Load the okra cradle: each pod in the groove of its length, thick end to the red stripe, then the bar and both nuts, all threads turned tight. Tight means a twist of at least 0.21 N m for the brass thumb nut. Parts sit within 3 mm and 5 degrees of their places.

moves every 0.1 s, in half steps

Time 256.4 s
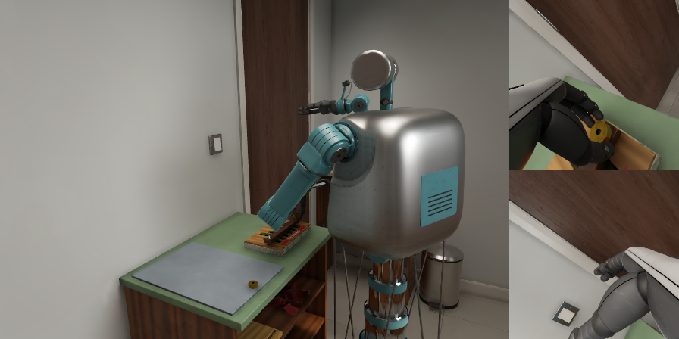C513 R550530635401503483485523596096t515488623i521606624m504606625e618594622 L537638614500600500557500418033t515477625i524430626m506430625e510607535

L500502500499502499500
L501502499t500494500i500506500m500505500
Lt500499500i500506500m500501500
L500500500500502500500t500495499i500503499m500502499
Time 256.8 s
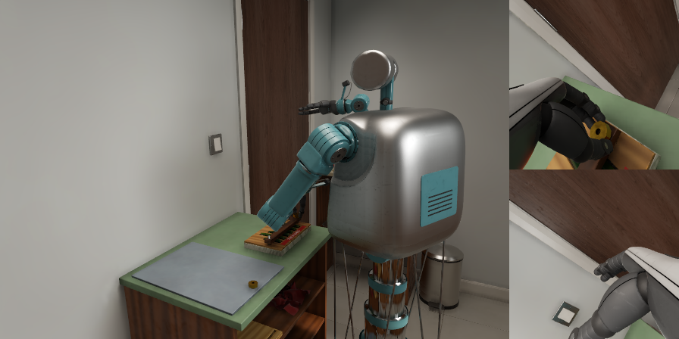C513 R550530635401503483485523596096t515488623i521606624m504606625e618594622 L537638613500600500556500417024t515473625i524435626m507433626e510607535

L500502500500504500500t501491497i499504498m500505498
L500502500500508500500t501489497i499505498m500506498
L500500500500510500500t501491498i499504499m500504499
L500500500500520500500
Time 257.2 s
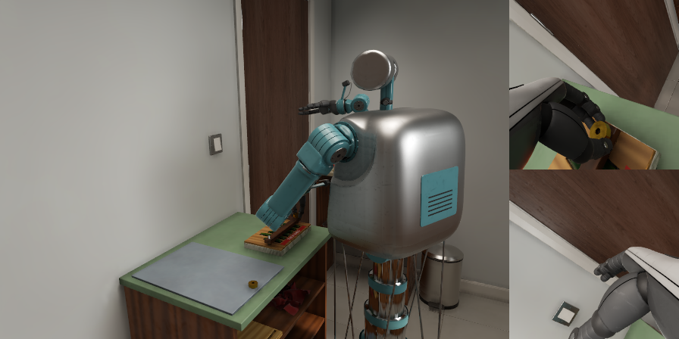C513 R550530635401503483485523596096t515488623i521606624m504606625e618594622 L537638613500600500552500415023t515472624i524435625m507434625e509607534

L500500500500538500500
L500500500500562500500m500505498
L500500500500586500500
L500500500499600499500t500491498i499505499e430442481
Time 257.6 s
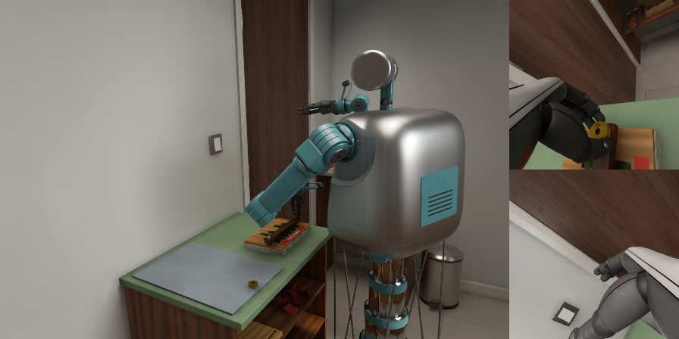C513 R550530635401503483485523596096t515488623i521606624m504606625e618594622 L537638613499600499503499400023t516472624i524435626m507434625e500602530

L500500500499604499500t500489497
L500500500499604499500t500488497i499506498m500505498
L500500500500604497500
L500500500500604497500
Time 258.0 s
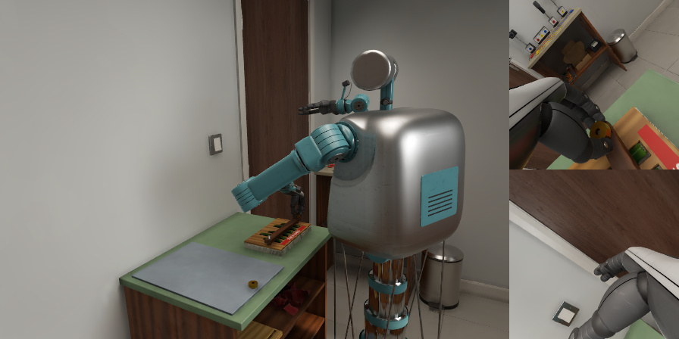C513 R550530635401503484485523596096t515488623i521606624m504606625e618594622 L537638613500600499434499425022t516472624i524436625m507434625e489589532

L500500500499604499500
L500500500500606500500
L501500501500608500500
L503500500499608499500
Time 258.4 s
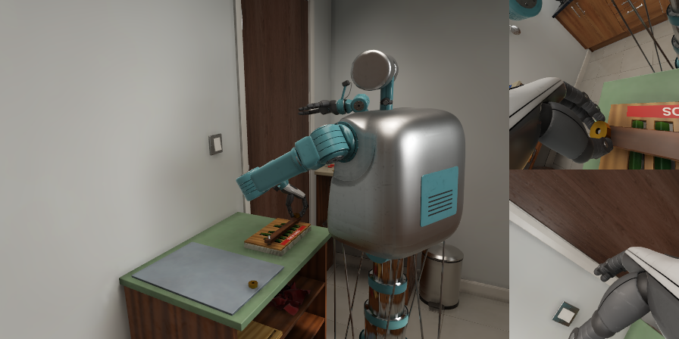C513 R550530635401503484485523596096t515488623i521606624m504606625e618594622 L537638613500600500402500482022t516472624i524435625m507434625e493584545

L503500500499608499500
L503500500499608501500
L503500500499608501500t498489497
L503500500499610501500
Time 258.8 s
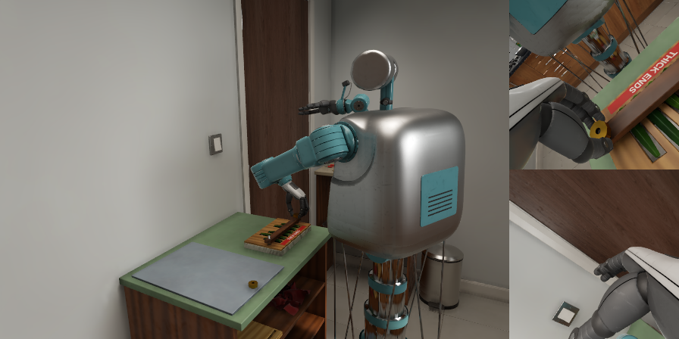C513 R550530635401503484485523596096t515488623i521606624m504606625e618594623 L537638613501600500422500563022t516472624i524435625m507434625e506579563

L503498500499610501500e572466567
L503498500499602501500e559462554
L503498500499582501500
L501498499499558501500
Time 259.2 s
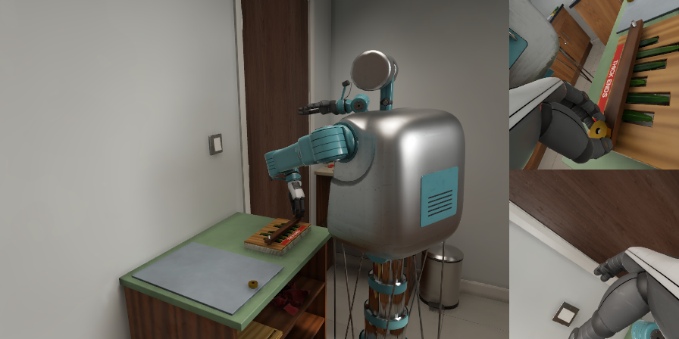C513 R550530635401503484485523596096t515488623i521606624m504606625e618594623 L537638614501600500476500597022t516472624i524435625m507434625e517573574

L503498497499530501500
hold
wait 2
Lt499493498i499503499m500503499
L501498499t500499500i500501500m500501500
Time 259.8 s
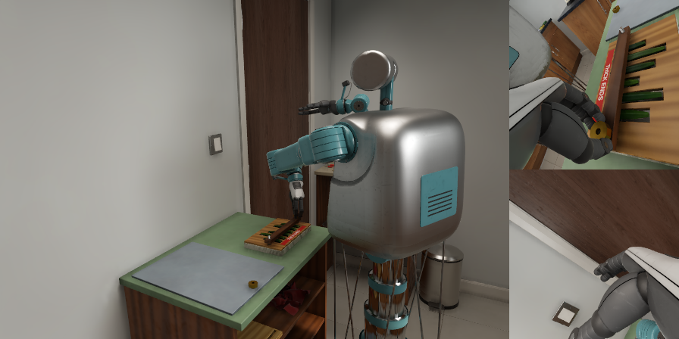C513 R550530635401503483485523596096t515488623i521606624m504606625e618594623 L537638613501600500484501599023t516472624i524435625m507434625e519573575

L501498499499496501500t500501500i500499500m500499500
L503500500500488500500t500501500i500498500m500498500
L500500500500474500500t500501500i500497500m500497500
L500500500500458500500t500502500i500497500m500497500
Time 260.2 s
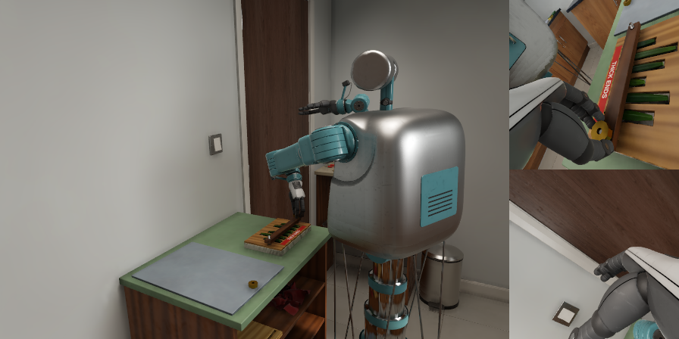C513 R550530635401503483485523596096t515488623i521606624m504606625e618594623 L537638613500600499471501596028t516475625i524432625m507432625e518573574

L499500499501430501500t500503500i500497500
L500502500501406501500e440514457
L497502500500394500500m500499500
L499500499499390499500i500499500
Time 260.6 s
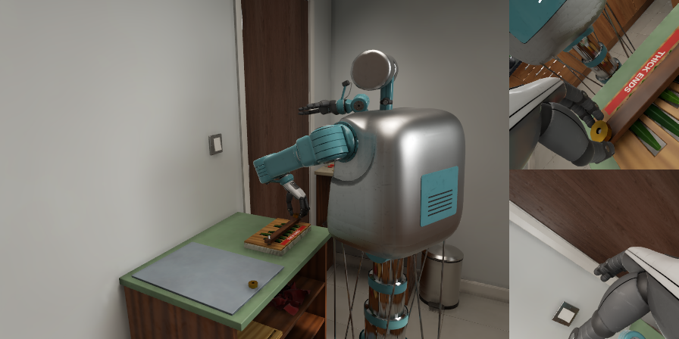C513 R550530635401503483485523596096t515488623i521606624m504606625e618594622 L537638613499600500418500557032t516477625i524430625m507430625e507576566

L500500500500390500500
L500500500501390499500e429520410
L500500500501392499500
L499500499501392499500
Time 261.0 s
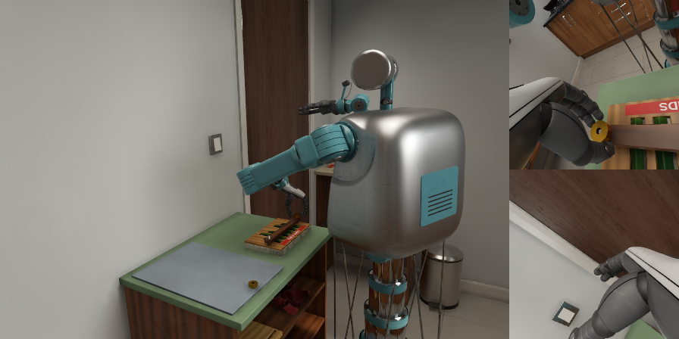C513 R550530635401503483485523596096t515488623i521606624m504606625e618594622 L537638614499600499402499481033t516477625i524429625m507430625e493581549

L500500500501394499500
L501500499501396499500e476524429
L504500499501396499500e507560432
L503500500501392499500e531578443
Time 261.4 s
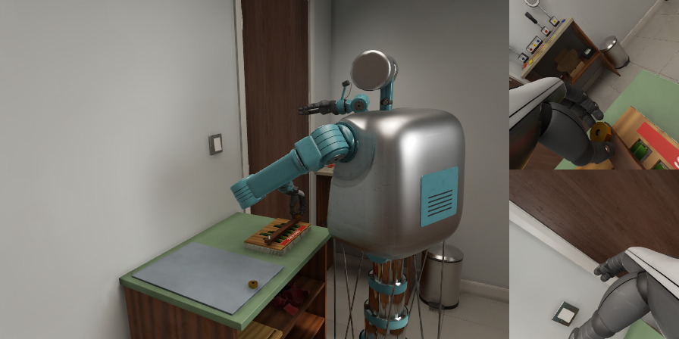C513 R550530635401503483485523596096t515488623i521606624m504606625e618594623 L537638613500600499442499419033t516477625i524429625m507430625e489587533

L499500499500390500500
L499500501500390500500
L500500503501390501500
L499500501500392503500
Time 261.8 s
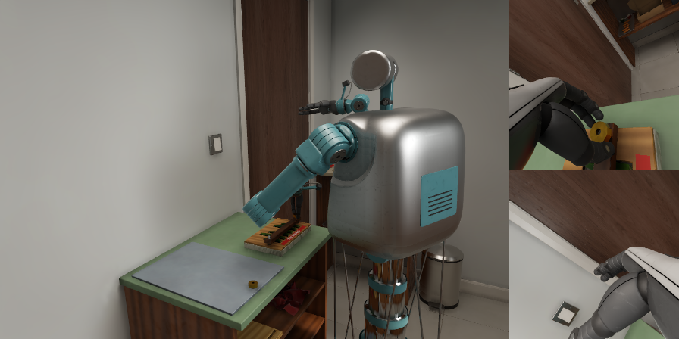C513 R550530635401503483485523596096t515488623i521606624m504606625e618594623 L537638613500600500516500401033t516477625i524429625m507430625e499601529

L500500500499408501500
L500500500499430501500
L500502500499460501500
L501502499499484501500
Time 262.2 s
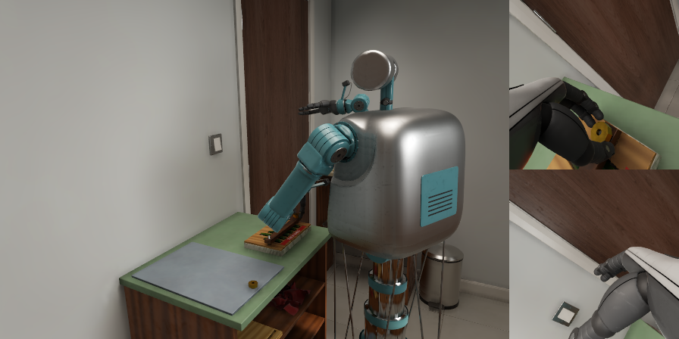C513 R550530635401503483485523596096t515488623i521606624m504606625e618594623 L537638614501600500556499417033t516477625i524429625m507430625e510608534

hold
hold
hold
L500502500501502501500t499494500i500505500m500505500
L499504501
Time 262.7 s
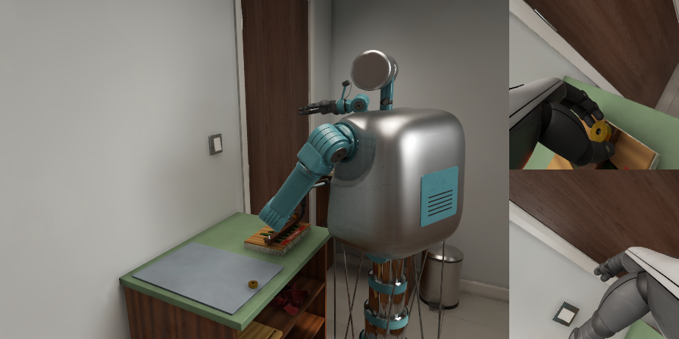C513 R550530635401503483485523596096t515488623i521606624m504606625e618594623 L537638613500600500556500417031t515476625i524430625m507431625e511608534

Lt500494500i500506500m500505500
L499500501500502500500t500499500i500506500m500502500
L499500501500504500500i500506500m499500500
L500500500500506500500t500495498i499501499m500502499
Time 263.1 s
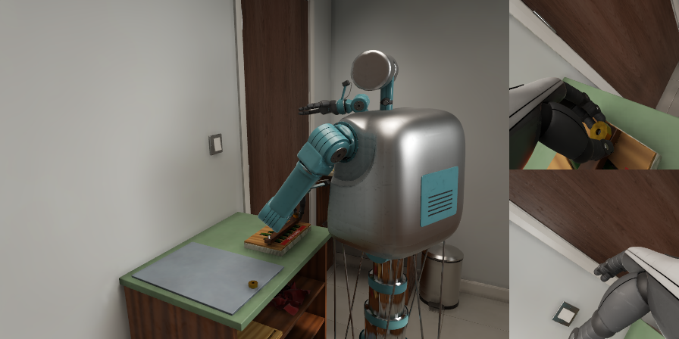C513 R550530635401503483485523596096t515488623i521606624m504606625e618594623 L537639614500600500555500416025t515475625i525436626m507434625e510608534

L500500500500508500500t501489498i499502499m500504499
L500500500500514500500t501488498m500504499
L500500500500532500500t500490498i499504499
L500500500500552500500t500490497
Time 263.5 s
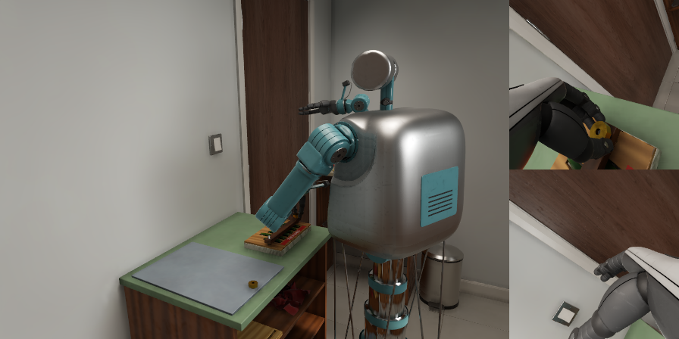C513 R550530635401503483485523596096t515488623i521606624m504606625e618594623 L537639613499600500544500410023t516473625i524435626m506435625e508607532

L499502501500576500500t500489497i499505498m500505498
L499502501500596500500t500488497i499506498
L499500499499604499500
L497500500499606499500t499487497
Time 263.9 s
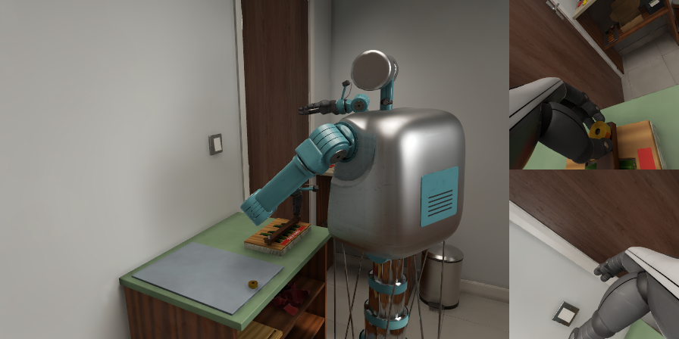C513 R550530635401503483485523596096t515488623i521606624m504606625e618594623 L537639613499600500491500400022t516473624i524436625m506435625e495598528

L499500501499608499500
L499500501500608500500
L499500501500606500500
L499500501499606499500
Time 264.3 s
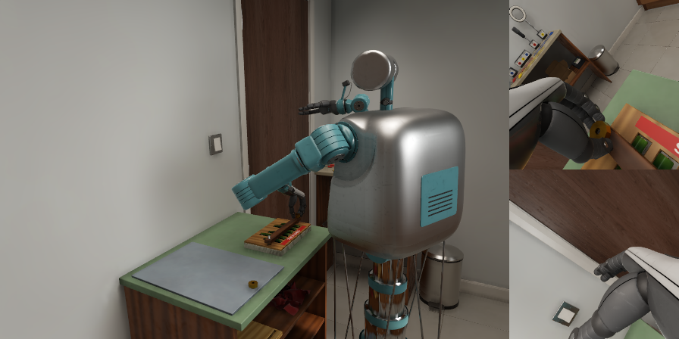C513 R550530635401503484485523596096t515488623i521606624m504606625e618594623 L537639613499600500418499442022t516472625i524435625m507435625e490587536

L499500501499608499500
L499500501499608499500
L500500503500608500500
L500500503499608501500
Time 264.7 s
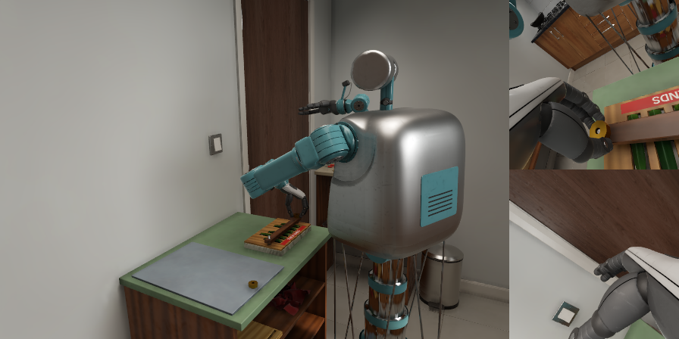C513 R550530635401503484485523596096t515488623i521606624m504606625e618594623 L537639613500600500401500515022t516472624i524435625m507434625e498583553

L501500501499608501500
L501500501499608501500
L501500501499608501500
L501498501499606501500e564460558
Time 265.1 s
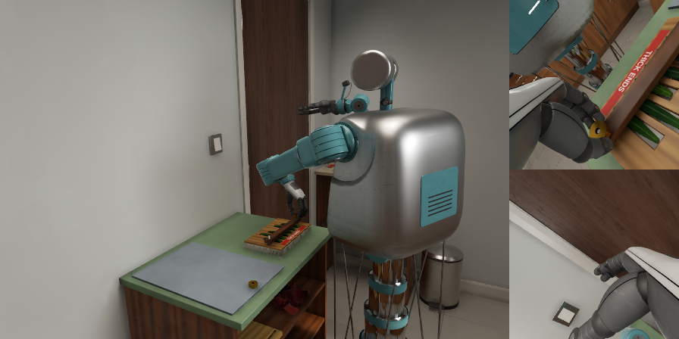C513 R550530635401503484485523596096t515488623i521606624m504606625e618594623 L537639613500600500440500580022t516472624i524435625m507434625e512578569

L501498501499590501500
L500498500499566501500
L500498500499538501500t498489497m499506498
hold
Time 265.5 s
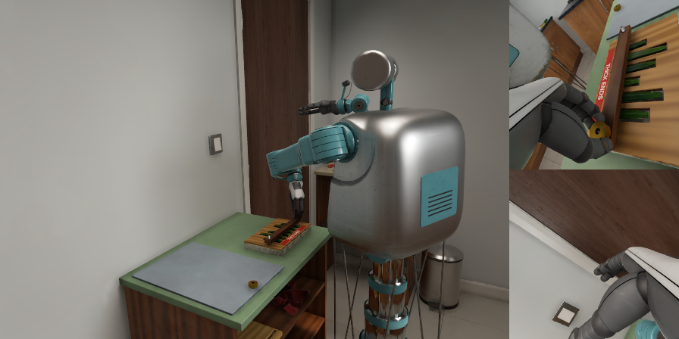C513 R550530635401503484485523596096t515488623i521606624m504606625e618594623 L537639614500600500485500599022t515472624i524435625m506434625e519573574

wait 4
L503498500
hold
hold
Lt499494499i500503499m500503499
L503498500500498500500t500499500i500501500m500501500
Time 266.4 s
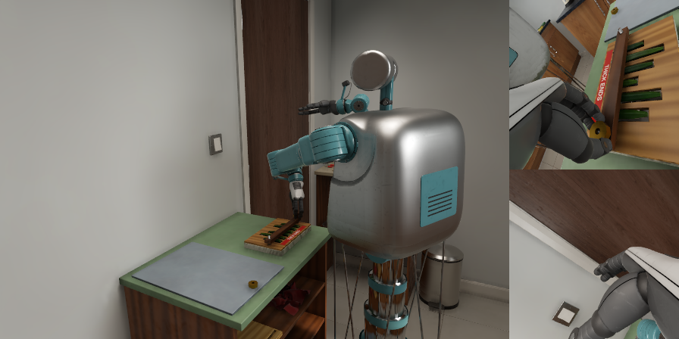C513 R550530635401503483485523596096t515488623i521606624m504606625e618594623 L537639614500600499486500599022t515472624i524435625m506434625e520573575

L501498499500494500500t500501500i500499500m500499500
L500498500500490500500t500501500i500498500m500498500
L500500500500476500500t500502500i500497500m500497500
L500500500501456501500t500502500i500497500m500497500e478500488
